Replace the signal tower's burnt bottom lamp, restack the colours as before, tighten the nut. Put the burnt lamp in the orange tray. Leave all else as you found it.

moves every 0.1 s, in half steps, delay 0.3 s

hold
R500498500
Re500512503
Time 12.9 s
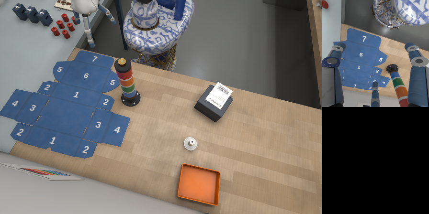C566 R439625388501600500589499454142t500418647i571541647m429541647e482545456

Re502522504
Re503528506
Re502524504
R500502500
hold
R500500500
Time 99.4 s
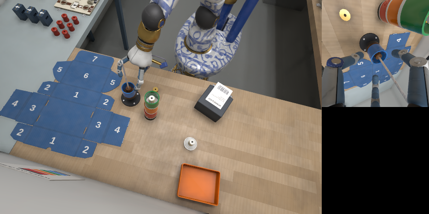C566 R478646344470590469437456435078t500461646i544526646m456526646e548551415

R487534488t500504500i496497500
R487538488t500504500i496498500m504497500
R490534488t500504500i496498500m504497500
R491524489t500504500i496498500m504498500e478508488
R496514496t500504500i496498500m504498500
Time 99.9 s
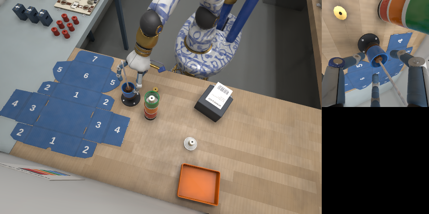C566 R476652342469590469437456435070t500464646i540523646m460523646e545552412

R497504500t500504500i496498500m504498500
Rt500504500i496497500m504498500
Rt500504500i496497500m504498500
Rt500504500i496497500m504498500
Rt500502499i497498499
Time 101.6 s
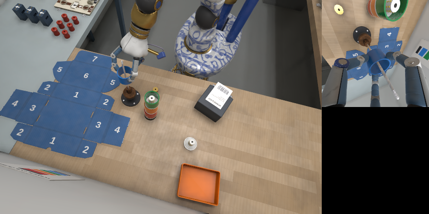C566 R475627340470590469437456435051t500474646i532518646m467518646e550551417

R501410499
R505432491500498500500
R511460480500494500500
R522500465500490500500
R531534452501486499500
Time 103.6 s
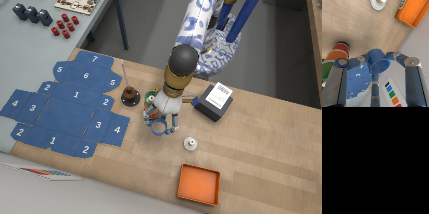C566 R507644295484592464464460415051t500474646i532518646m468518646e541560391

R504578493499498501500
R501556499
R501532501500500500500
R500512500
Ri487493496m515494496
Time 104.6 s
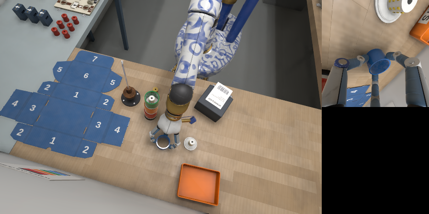C566 R511671288487592462470460413051t500474646i532518646m467518646e537569378

Rt500492500i506504500m494503500
Rt500490501i505503499m495503499
Ri505502499m496503499
Rt500496501
hold
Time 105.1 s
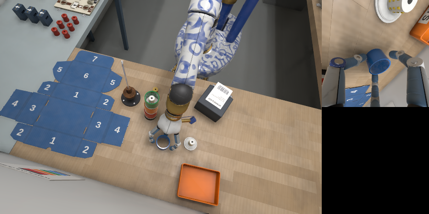C566 R511671288487592463470460413067t500467645i539523647m460522647e537569378

Rm500501500
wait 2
R505480513500502500500t500505500i495497500m505497500
R508456524499504501500i490494500m510494500
R512434534497508500500t500505500i489494500m510494500
R515424539497510500500t500504500i490494500m510494500
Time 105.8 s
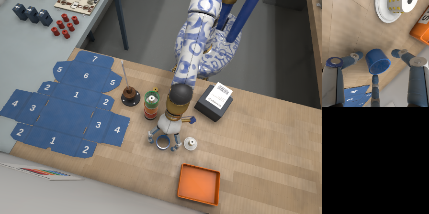C566 R511671288487592463470460413079t500459646i544525646m456525646e537569378

R516420542497512500500i498499500m502499500
R514418543499514501500t500508499i494497499m506497499
R514418543499514501500t500501500i497498500m503498500
R514418543499512501500t500503499i495497499m505497499
R509420549499512501500t500497501i499499501m501499501
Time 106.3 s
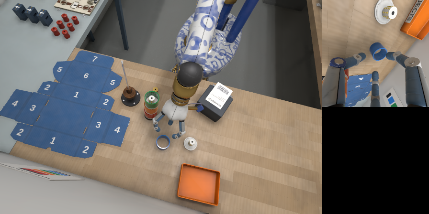C566 R515654297484591461464458417056t500466646i532518646m468518646e544559391

R500424555499512501500
R485434566499512501500
R470446573497514500500t500499500
R450470577497514500500
R436494577499512501500
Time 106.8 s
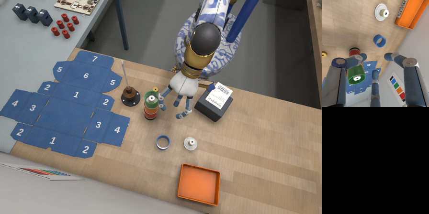C566 R517633309478589461456455422049t500468647i528516647m471516647e553552409

R426518573500512503500
R421532566499512501500
R417542562499512501500
R418548558499512501500
R424554549500514503500
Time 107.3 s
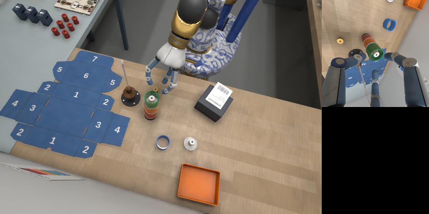C566 R503627329472588462448453429050t500467647i529516647m471516647e557550423

R429558538500512503500
R447554519497510503500
R468546502
R487526496
R496508499501502501500
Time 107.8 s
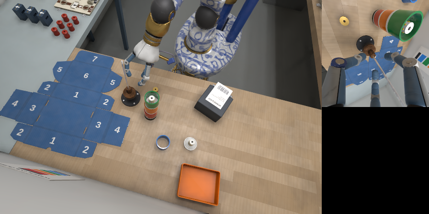C566 R482641343467587464441451436050t500467647i529516647m471516647e553550420

hold
hold
R497512494t500503500i497498500m503498500
R493524490t500509500i492496500m508496500
R487534485t500512500i489494500m511494500
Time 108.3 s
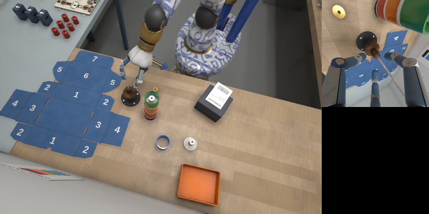C566 R477647343465587465439450438050t500467647i529516647m471516647e550551416

R485536483t500512500i489494500m512494500
R488532486t500502499i497498499m504498499
R490524490t500506498i492496497m508496497
R494512495t500505500i496498500m501499500
Rt500503500i496498499m504498499
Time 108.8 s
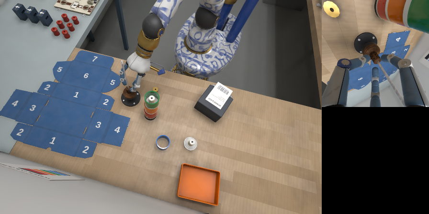C566 R475653340465587465439450438027t500479647i519511647m481511647e545553410

Rt500503498i493496496m508496496
Rt500506497i489494494m513494494
Rt500503498i493496496m508496496
hold
Ri493497497m507497497
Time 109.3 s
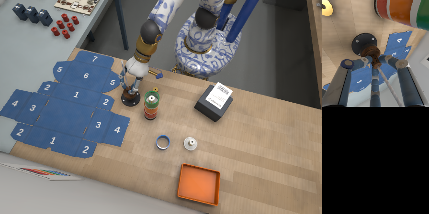C566 R474656339465587465439450438020t500483646i516509646m484509646e543554408

hold
R500496500m508497497
R500476500
R500452500t500504499i492497497
R500426500m508497496
R500410500t500504498i492497496
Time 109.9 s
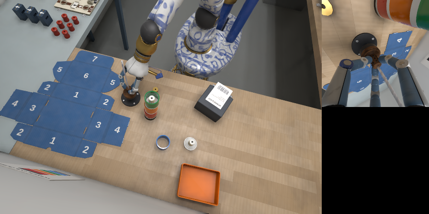C566 R473656339465587465439450438019t500483645i515508646m484508646e543554408

R501402501t500505497i490496495m510496495
R500402500
R500404500t500505498m511495495
R500404500
R500404500
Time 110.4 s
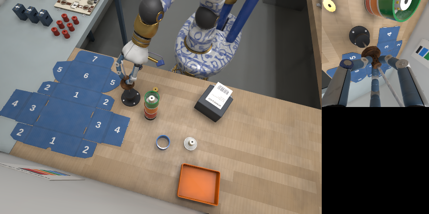C566 R474634339465587464439450438018t500484645i515508646m484508646e549551415

R500402500i490496495
R500402500
R500406500
R505422494500498500500
R511444486500496500500
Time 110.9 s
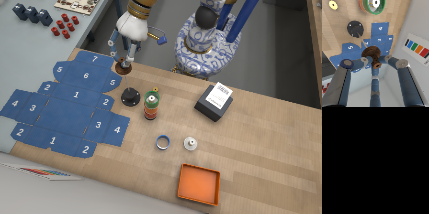C566 R474608339465587464439450438018t500484645i515508646m485508646e553550420

R523478467500490500500
R538510448501486499500
R550532432501484499500
R557544425500484500500
R561548420500484500500
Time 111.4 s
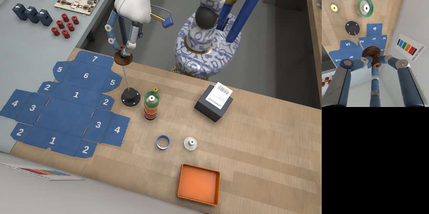C566 R478594334467587463443451435018t500484645i515508645m485508646e552551419

R562548419501484499500
R562548419501482499500
R562546419500482500500
R561546420500484500500
R561546420500484497500m511496495
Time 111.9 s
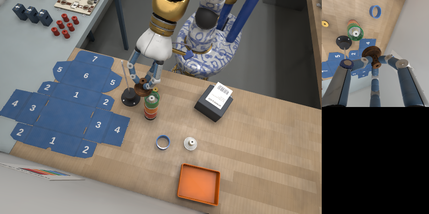C566 R494606314474588460452452426018t500483645i515508645m485508646e551552411

R562548419500484497500
R561546420500484500500
R562546419500482500500
R562546419500482500500
R561548420500484500500i490497496
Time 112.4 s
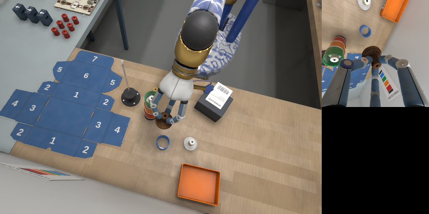C566 R511619292481589458463454419018t500484645i515508645m485508646e549556398

R561546420501484499500
R562546419501484499500
R562546419500484500500
R562546419500482500500
R560548422500482500500
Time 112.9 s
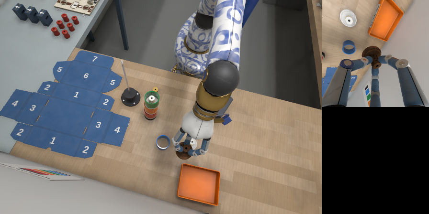C566 R528632271488589457476455414018t500484645i515508646m485508646e548565380

R553552429499484499500
R545556441499484499500
R527554462500488500500
R514546483500492500500
R504526496
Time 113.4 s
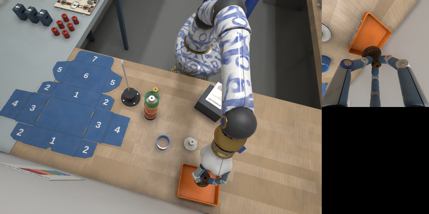C566 R543645251494590457489456411018t500484645i515508646m485508646e551582362

hold
hold
hold
hold
R494518497500500503500
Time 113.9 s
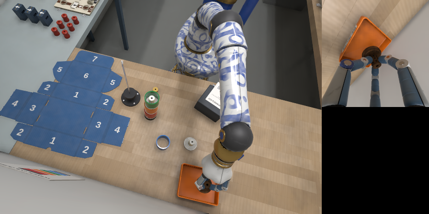C566 R546653248497590457493457410018t500484645i515508646m485508646e551589356

R491538495502500504500
R493556493502500504500
R496558496
R497548500501500501500
R499528501
R500512500i489497495
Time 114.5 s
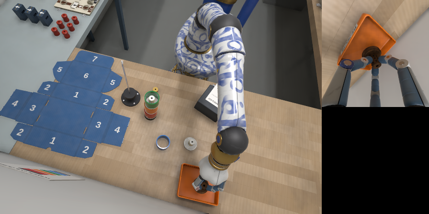C566 R545660247495590457494457410018t500484645i515508646m485508646e551592354

R500504500
hold
hold
hold
hold
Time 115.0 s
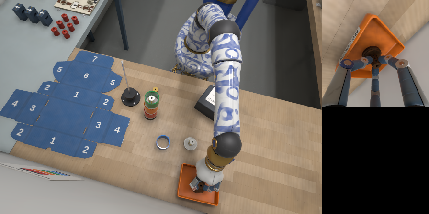C566 R545668247494591458494458410018t500484645i515508646m485508646e551594353

R500500500
R500502500
hold
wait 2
Rt500497499i502501500m498501500
hold
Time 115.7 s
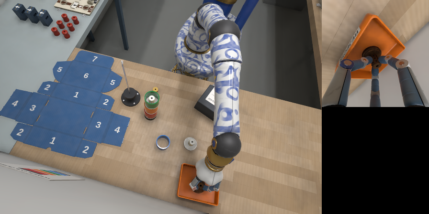C566 R545668247494591458494458410018t500484645i515508646m485508646e551594353

Rt500497499i502502499m498502499
Rt500496499i502502499m498502499
Rt500495500i502502499m498502499
Rt500493502i503502500m497502500
Rt500491503i504502501m496502501
Rt500492502i505503501m496503501
